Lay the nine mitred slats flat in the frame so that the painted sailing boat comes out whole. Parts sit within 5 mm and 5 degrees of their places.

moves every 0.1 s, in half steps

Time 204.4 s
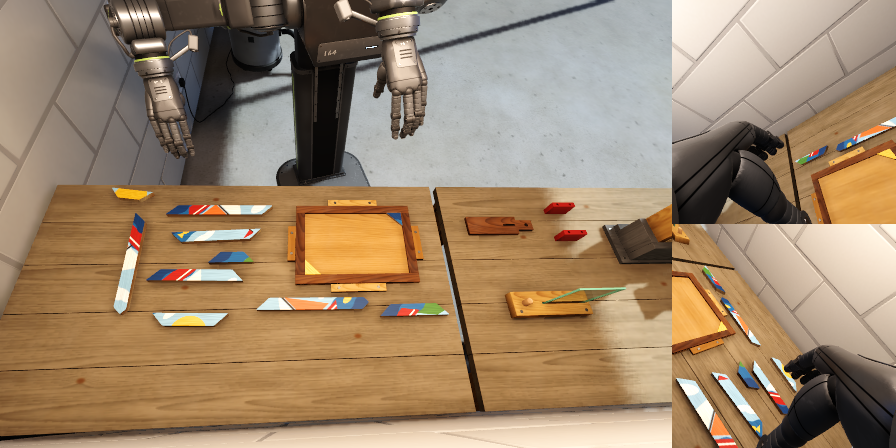C561 R432636375500600500531500405081t513490603i518589604m503590605r489590602l476588586e390625455 L529605365500600500468500595081t513510603i518411604m503410605r489410602l476412586e574554443

R502498503 L502498503
hold
Ri501500500r500491501l500498501
Rm501500500r500464495l502480506
Ri502500500m502500500r502447473l505455497
Rr502458456l506449473
Rl503469461
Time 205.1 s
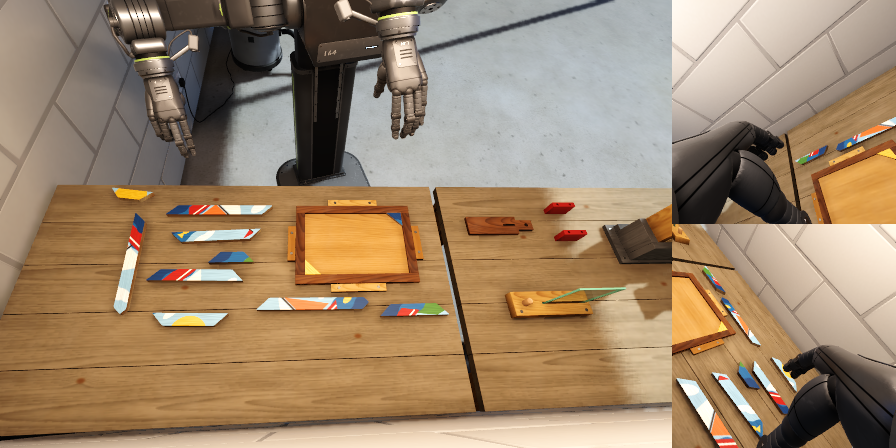C561 R432636375500600500531500405081t513490603i520589604m505590605r491536577l481542582e390625455 L529605365500600500468500595081t513510603i518411604m503410605r489410602l476412586e575554443

Rl502491469
Rl500500489
Rr500500496l501500496
Rr500500498 B503503495
Rr500500498 B512511482
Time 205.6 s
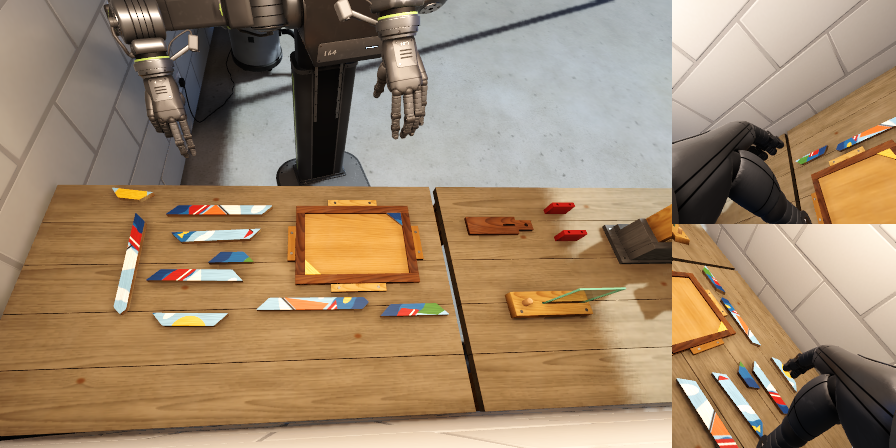C561 R432636376500600500531500405081t513489603i520589604m505590605r491534557l482533551e390625455 L529605365500600500469500595081t513510603i518411604m503410605r489410602l476412586e575554442

Rr500500498l500500499 B524522464
B534531448
B541537439
B544539435
B543538437
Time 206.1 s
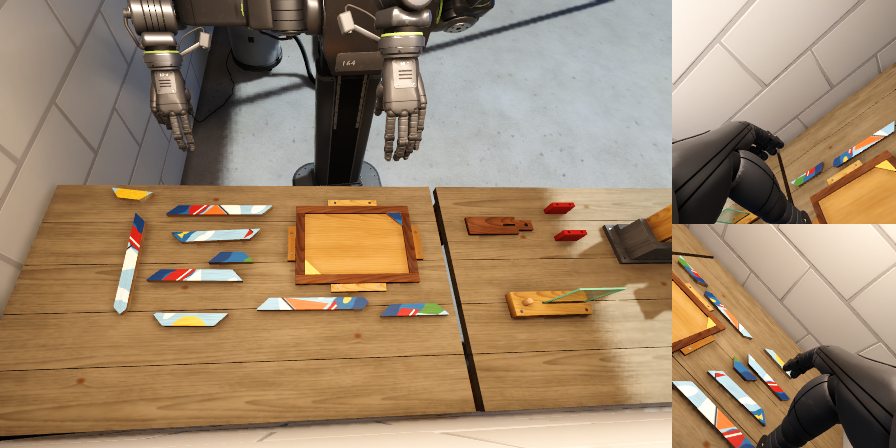C561 R433636379500600500513500401081t513489603i520589604m505590605r491533555l482533550e406625465 L527605351500600500486500599081t513510603i518411604m503410605r489410602l476412586e585554419

B536532445
B527524459
B515513477
hold
hold
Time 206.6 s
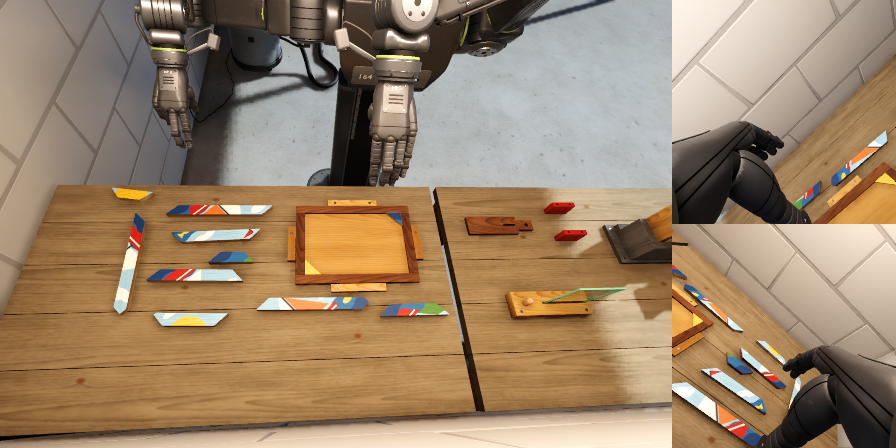C561 R433636381500600500501500400081t513489603i520589604m505590605r491533555l482533550e417625471 L523605341500600501499499600081t513510603i518411604m503410605r489410602l476412586e589554403

hold
hold
hold
hold
hold
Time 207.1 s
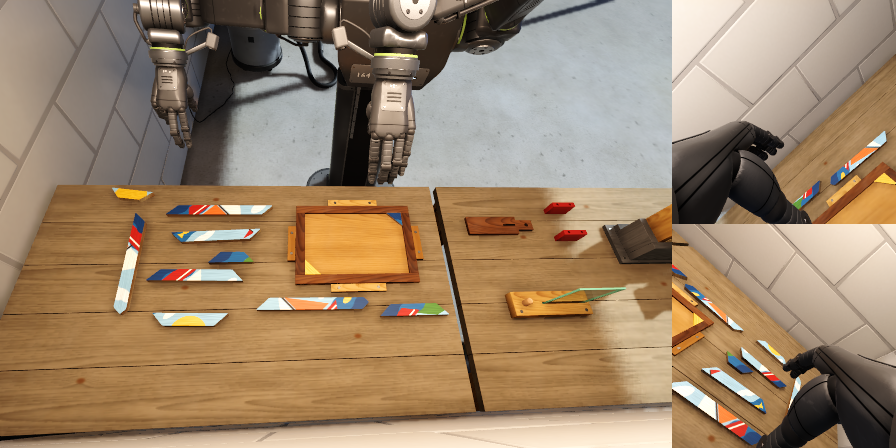C561 R433636381500600500501500400081t513489603i520589604m505590605r491533555l482533550e417625470 L522605341500600500499500600081t513510603i518411604m503410605r489410602l476412586e589554403

hold
hold
hold
hold
hold
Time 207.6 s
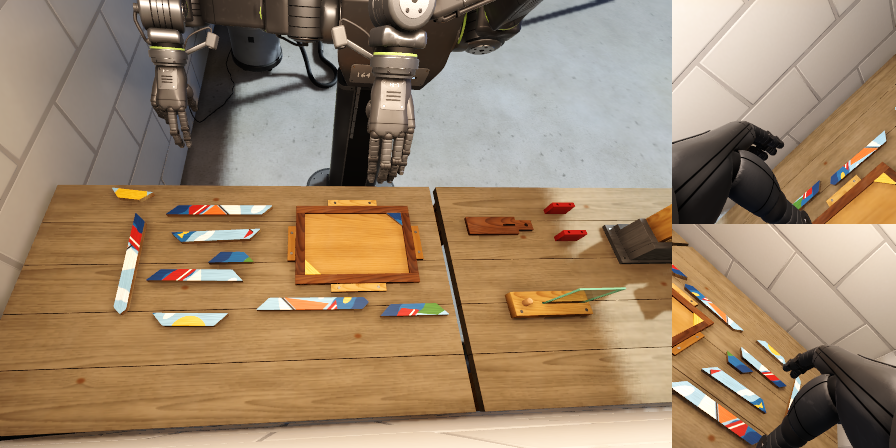C561 R432636382500600500501500400081t513489603i520589604m505590605r491533555l482533550e417625470 L522605342500600500499500600081t513510603i518411604m503410605r489410602l476412586e589554403

R502506503e500508500 L502506503e497510499
R502522503e500524500 L502522503e497524499
R502540503e500540500 L502540503e497542499
R501558502e501554502 L502558503e498554497
R501566502e502560503 L501566502e498560497
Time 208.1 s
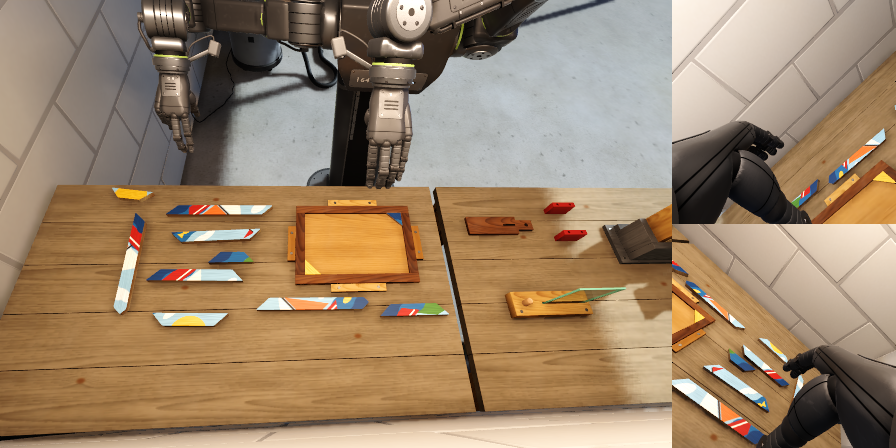C561 R432641382500600500501500400081t513489603i520589604m505590605r491533555l482533550e417630470 L522610342500600500499500600081t513510603i518411604m503410605r489410602l476412586e589559403

R501566502e502560503 L502568503e498560497
R502560503e501558502 L504562502e497560499
R502560503e500560500 L504560502e497560499
R504556502e499558498 L504556502e497560499
R503556501e499558498 L501556502e497560499
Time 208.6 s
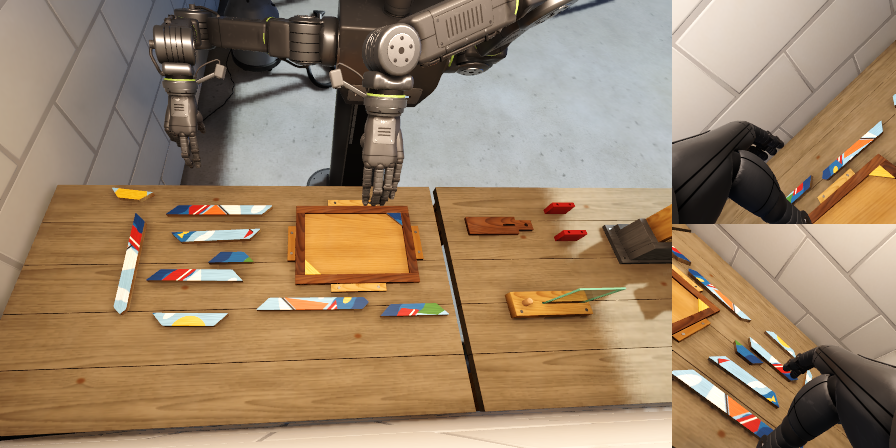C561 R432654382500600500501500400081t513489603i520589604m505590605r491533555l482533550e417642471 L522622342500600500499500600081t513510603i518411604m503410605r489410602l476412586e589571402

R503550501e498556497 L501550502e497560499
R501538502e498550494 L502538503e498554501
hold
hold
hold
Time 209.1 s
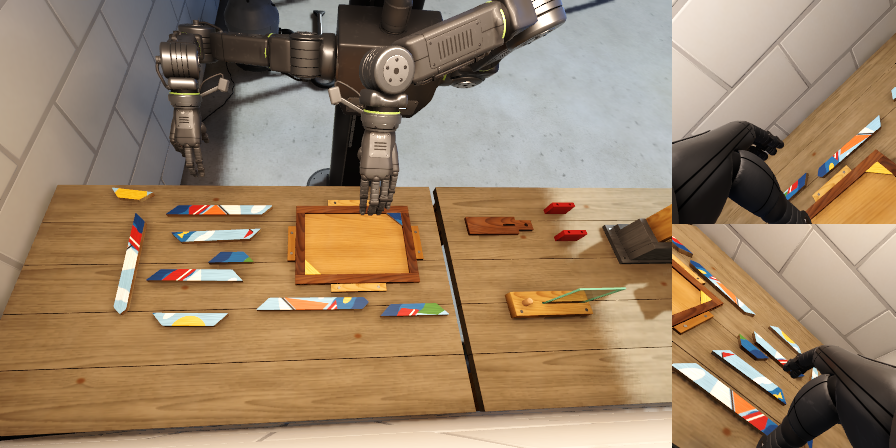C561 R432661382500600500501500400081t513489603i520589604m505590605r491533555l482533550e417650470 L522629342500600500499500600081t513510603i518411604m503410605r489410602l476412586e589579403

hold
L527500502
L556500502
L595500503
L625498502e604488521
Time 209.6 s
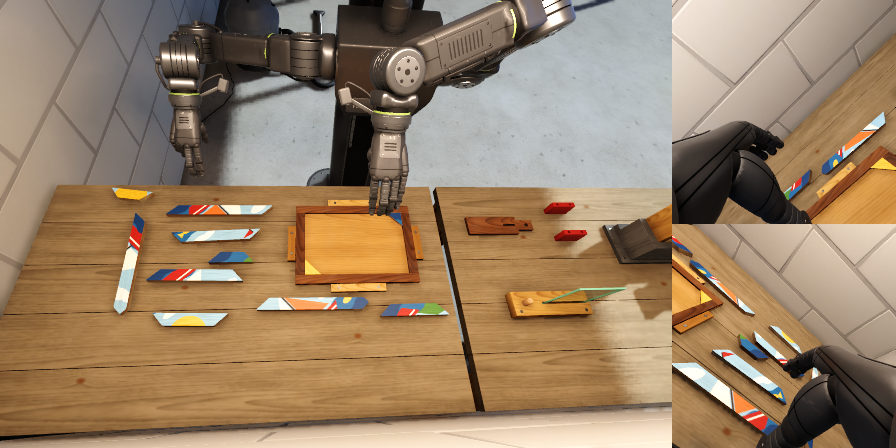C561 R432661382500600500501500400081t513489603i520589604m505590605r491533555l482533550e417650470 L528630342500600500499500600081t513510603i518411604m503410605r489410602l476412586e595578403

L643498503
L648498504
L650500503
L650500503
L650500503e628538529
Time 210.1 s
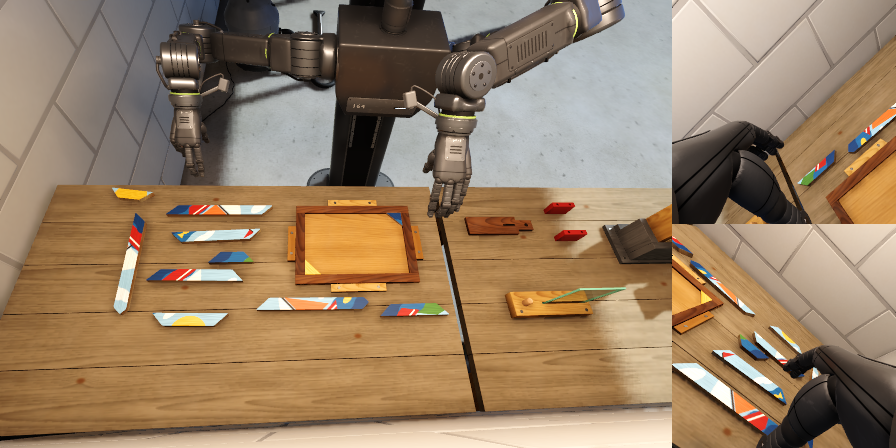C561 R432661382500600500501500400081t513489603i520589604m505590605r491533555l482533550e417650470 L556629342500600500499500600081t513510603i518411604m503410605r489410602l476412586e619579409

L651500505
L653500504
L653500504
L653500504
L653498504e593556552
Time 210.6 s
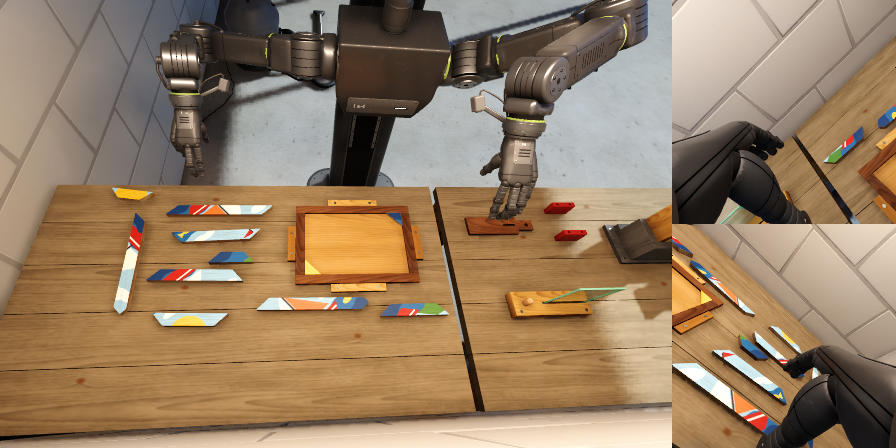C561 R432661382500600500501500400081t513489603i520589604m505590605r491533555l482533550e417650470 L585629342500600500499500600081t513510603i518411604m503410605r489410602l476412586e642589416

L650500503e584558553
L643500503e575564547
L616500503e561562532
L588500503
L552500502
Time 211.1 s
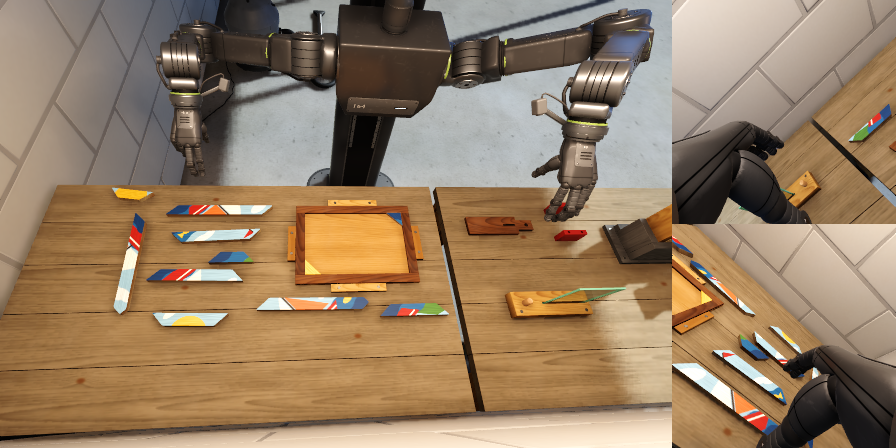C561 R433661382500600500501500400081t513489603i520589604m505590605r491533555l482533550e417650470 L610629342499600500499500600081t513510603i518411604m503410605r489410602l476412586e656600424

hold
hold
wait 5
L502498503
hold
hold
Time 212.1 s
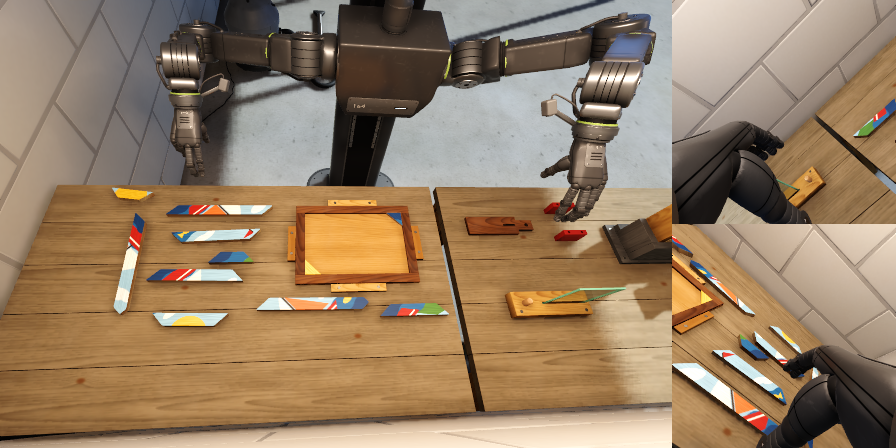C561 R432661382500600500501500400081t513489603i520589604m505590605r491533555l482533550e417650470 L613629343500600501499499600081t513510603i518411604m503410605r489410602l476412586e658602425

L500498504
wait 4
R503500501
R505502497499498498500
R508506490500494496500e498508489
R512510482500490493500e496512479
R517514475501488490500e495516470
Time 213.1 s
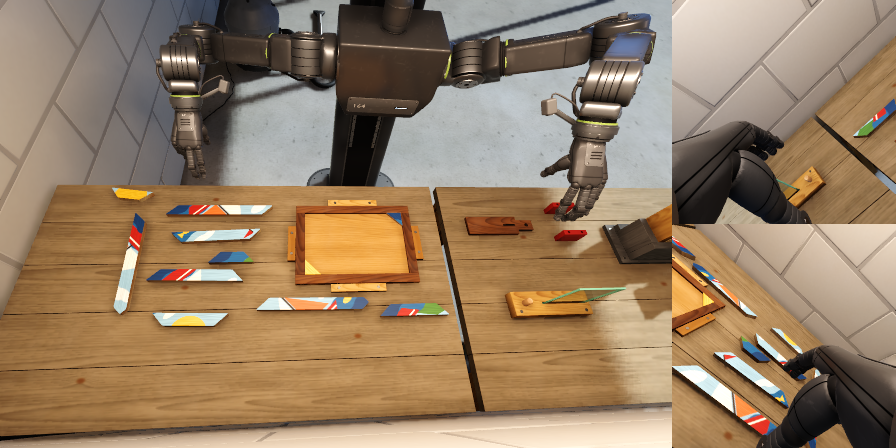C561 R433662380502600500503500400081t513489603i520589604m505590605r491533555l482533550e416651469 L613629343500600500499500600081t513510603i518411604m503410605r489410602l476412586e658602425

R522518467501484487500e493516464
R526520459500482486500e493514457
R531524452500478486500e494514449
R535524447500476486500e493510445
R535524444501474487500e494506439
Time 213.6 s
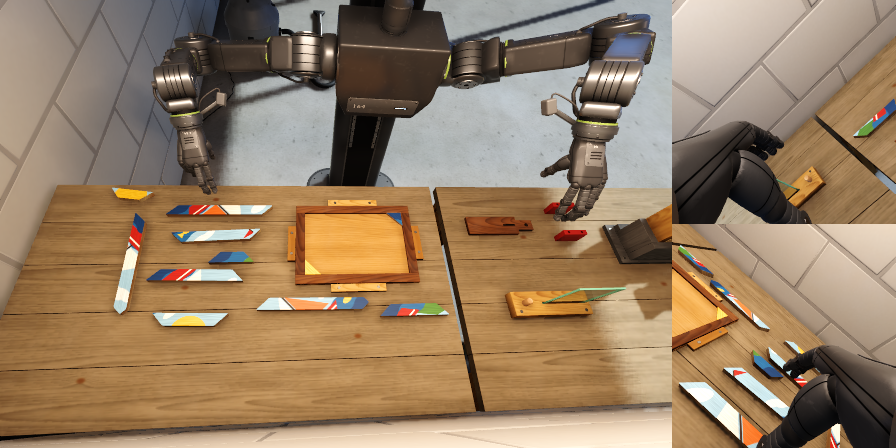C561 R439666372511599502516500401081t513489603i520589604m505590605r491533555l482533550e415653460 L613629343500600500499500600081t513510603i518411604m503410605r489410602l476412586e658602425

R536524441500474488500e495500437
R533524441501474490500e495490437
R528522439500476493500e496484438
R517520441501478497500e497476440
R505518445500482500500e497466444
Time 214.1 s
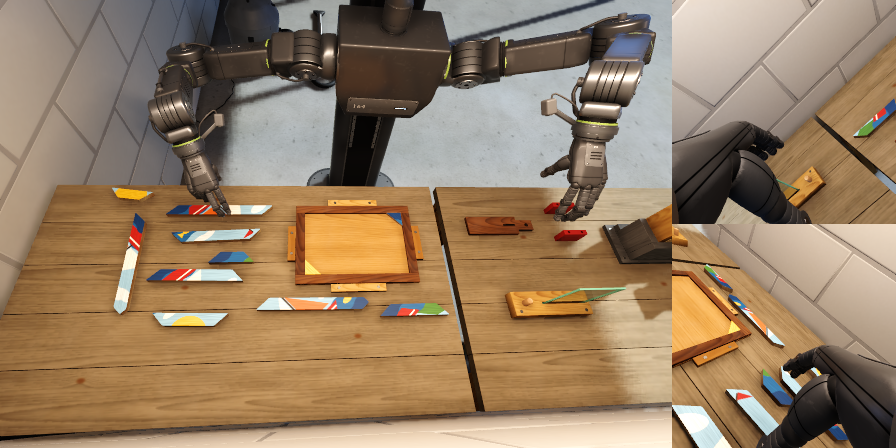C561 R445671360517598506533500405081t513489603i520589604m505590605r491533555l482533550e414652448 L613629343500600500499500600081t513510603i518411604m503410605r489410602l476412586e658602425

R488518448500486504500e497458452
R469516456500492507500e498452463
R447514463499496510500e498450475
R426510474499502513500e497446488
R406510484499508513500e497444499
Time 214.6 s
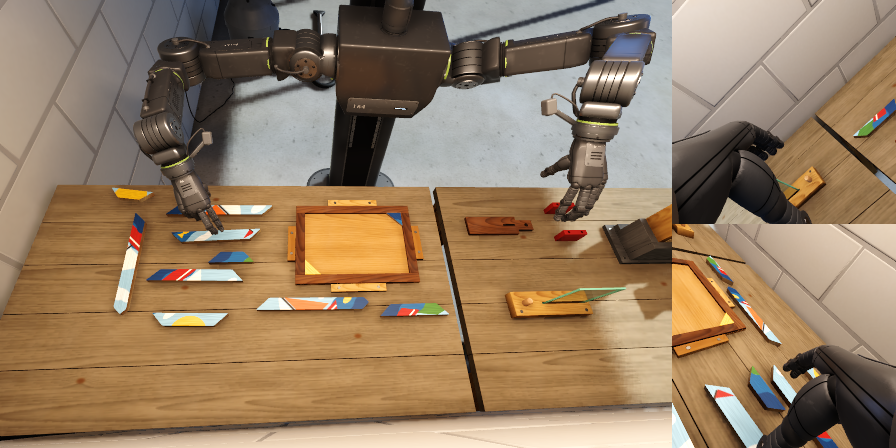C561 R438674351512599507539502408081t513489603i520589604m505590605r491533555l482533550e414643441 L613629343500600500499500600081t513510603i518411604m503410605r489410602l476412586e658602425

R389508498498516516500e497438514
R372506511497520514500e498450523
R360502526497524514500e498460534
R352506543496528512500e498474542
R350510556496530512500e500478548
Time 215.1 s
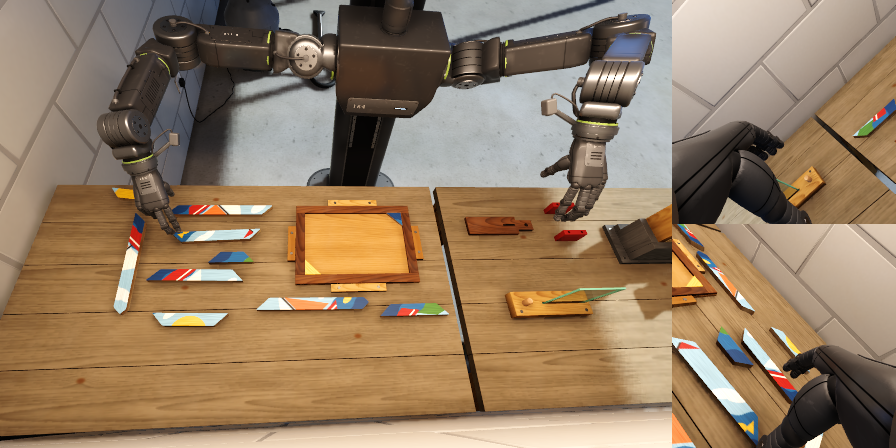C561 R414675353504600505527504404081t513489603i520589604m505590605r491533555l482533550e414633446 L613629343500600500499500600081t513510603i518411604m503410605r489410602l476412586e658602425

R354516566497530509500e501486549
R362520575497530509500e501492549
R375524579497530507500e502502551
R387526580496528505500e502508547
R402528577497526502500e502510539
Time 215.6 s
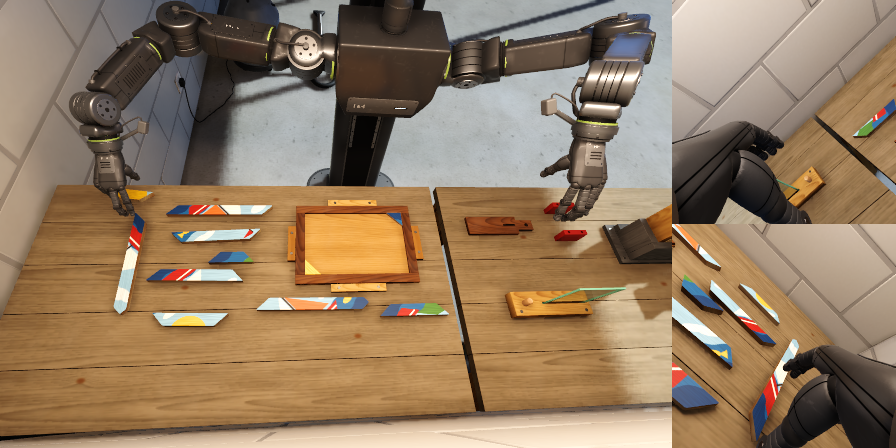C561 R387679366500600501507501400081t513489603i520589604m505590605r491533555l482533550e414631456 L613629343500600500499500600081t513510603i518411604m503410605r489410602l476412586e658602425

R418530572498522501500e503514538
R434528564498520501500e502516532
R449524554498516501500
R462520541500512500500
R476514530
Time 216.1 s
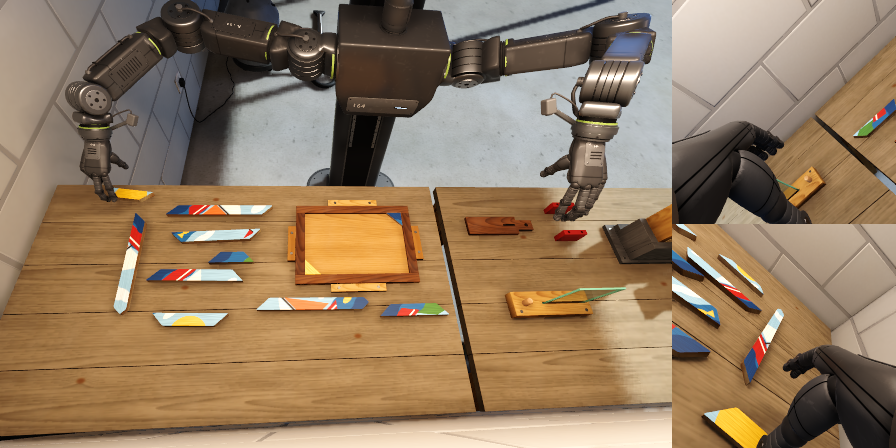C561 R374685377500600500494500400081t513489603i520589604m505590605r491533555l482533550e414634462 L613629343500600500499500600081t513510603i518411604m503410605r489410602l476412586e658602425

hold
hold
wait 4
R504496502
hold
hold
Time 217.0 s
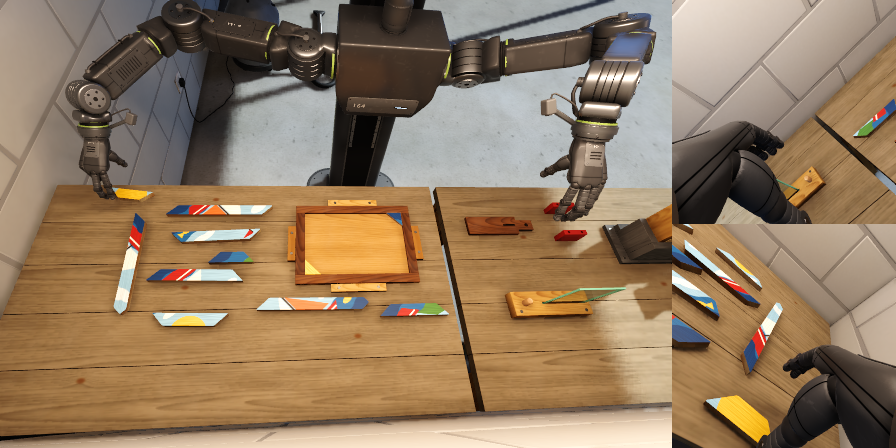C561 R373686379500600500493500400081t513489603i520589604m505590605r491533555l482533550e414634463 L613629343500600500499500600081t513510603i518411604m503410605r489410602l476412586e658602425

hold
R502510503t500502501i500495501m500498500
R502526503t500507501i500490501m500492500
R502546503498502501500t500511501i500486501m500488500
R501556502t500512501i500488500m500488500
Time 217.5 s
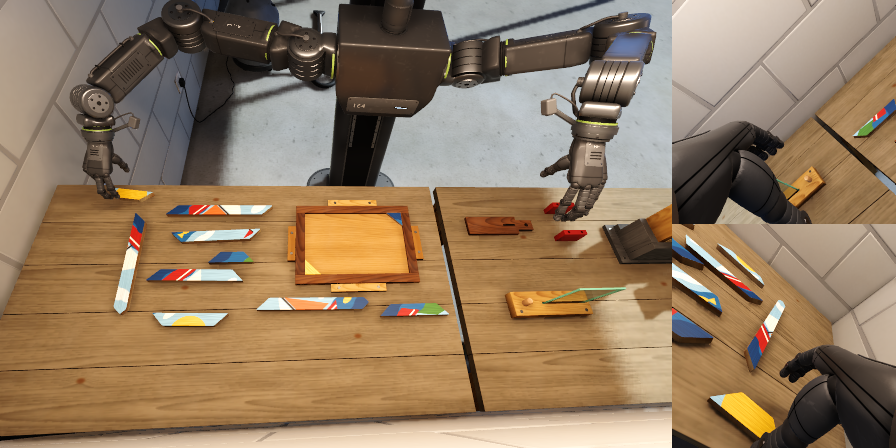C561 R373690379500600500492500400067t513498605i520576606m505580605r491533555l482533550e414634462 L613629343500600500499500600081t513510603i518411604m503410605r489410602l476412586e658602425

R501554502t500512500i500490500m500488500
R501542502t500510500i500496500m500495500
R501526502501500502500t500504500i500497500m500495500
Rt500503500m500498500
Rt501514499i500492499m500492499r500501498l500500498
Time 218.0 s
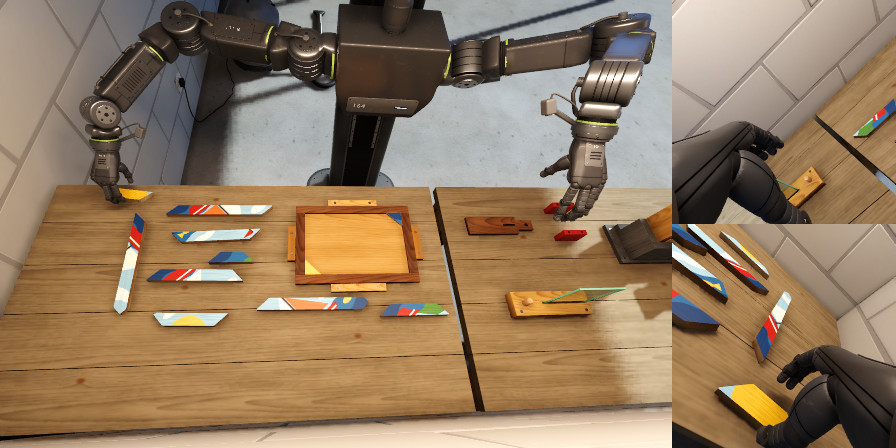C561 R373697379500600500492500400048t513509605i520569605m505570605r491533555l482533550e414635461 L613629343500600500499500600081t513510603i518411604m503410605r489410602l476412586e658602425

Rt500501500i500499500m500499500r500501500l501500500
Rt500498500m500499500r500500501l500500501
Ri500504500m500502500l500500501
hold
R502502503
R503508505
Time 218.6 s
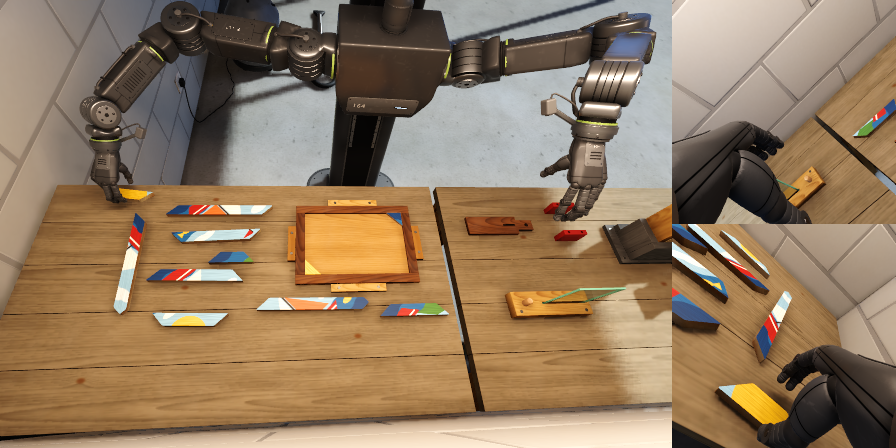C561 R373697379500600500492500400046t513510605i520569605m505569605r491534556l482533550e414635461 L613629343500600500499500600081t513510603i518411604m503410605r489410602l476412586e658602425

R502512506
R502514506
R502514506
R502512503
R502512503
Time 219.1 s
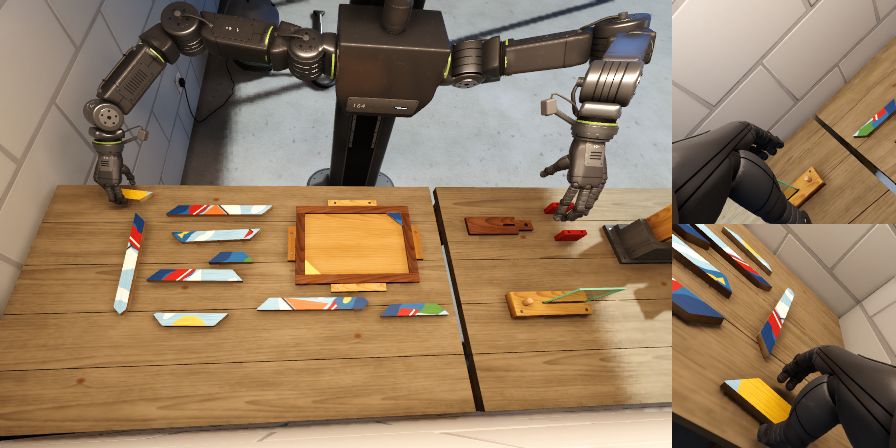C561 R373700380500600500492500400047t513510605i520569605m505569605r491534556l482533550e414635461 L613629343500600500499500600081t513510603i518411604m503410605r489410602l476412586e658602425

R501514502
R501514502
R503514501
R503512501
R503510501
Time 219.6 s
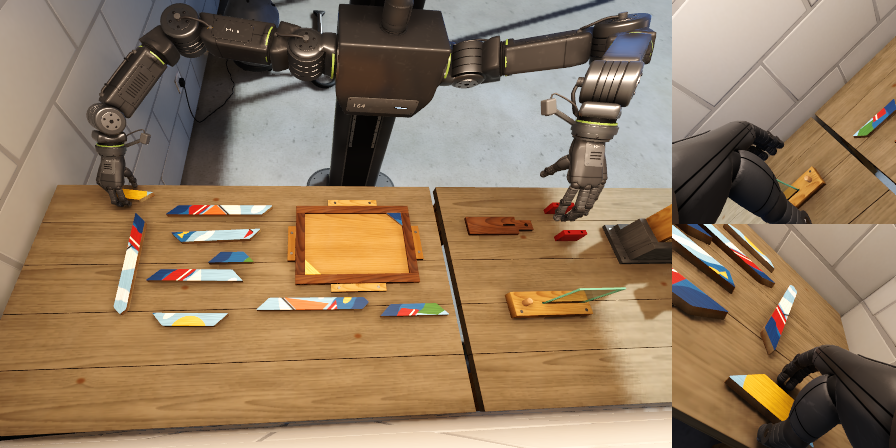C561 R373703380500600500492500400047t513510605i520569605m505569605r491534556l482533550e414636460 L613629343500600500499500600081t513510603i518411604m503410605r489410602l476412586e658602425

R501508502
R501508502
R501510502
hold
R501498502
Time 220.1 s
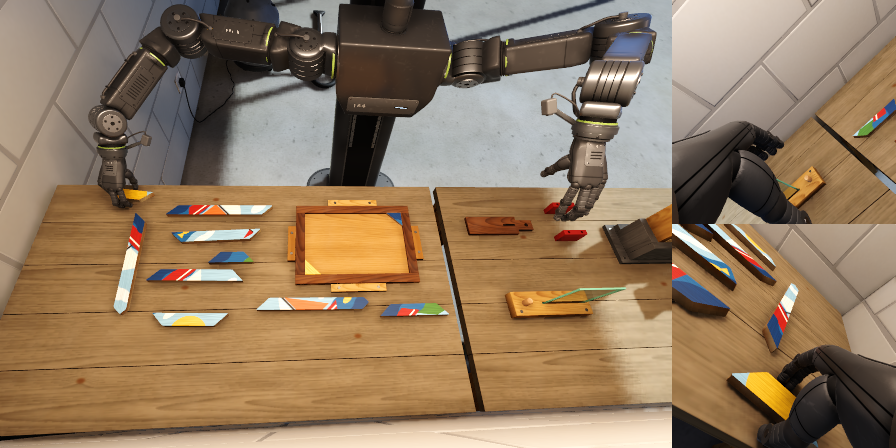C561 R373704380499600500492500400047t513510605i520569605m505569605r491534556l482533550e414636460 L613629343500600500499500600081t513510603i518411604m503410605r489410602l476412586e658602425

hold
R501498502
hold
hold
hold
R502496503499502498500t500505499i500496500m500497500
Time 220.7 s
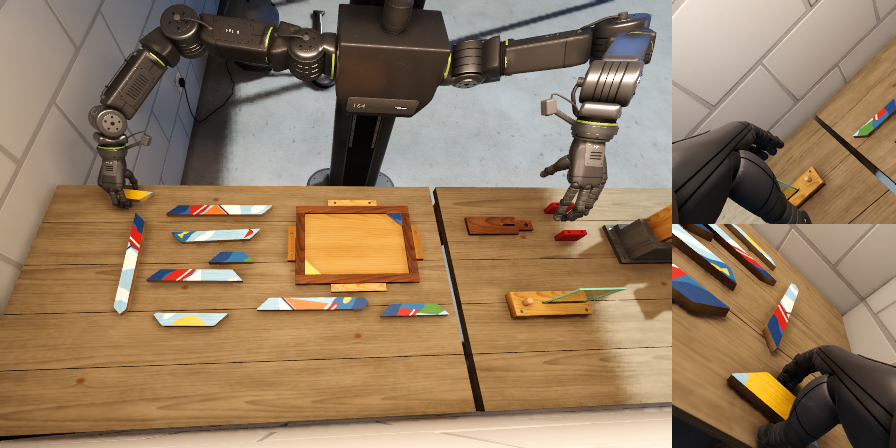C561 R373704380500600500492500400047t513510605i520569605m505569605r491534556l482533550e414636460 L613629343500600500499500600081t513510603i518411604m503410605r489410602l476412586e658602425

R504494502t500506500i500495500m500495500
R503492501i500495500
R503490501t500504500i500495500m500496500
R501492502t500504500i500495500m500496500
Rt500504500i500496500m500496500
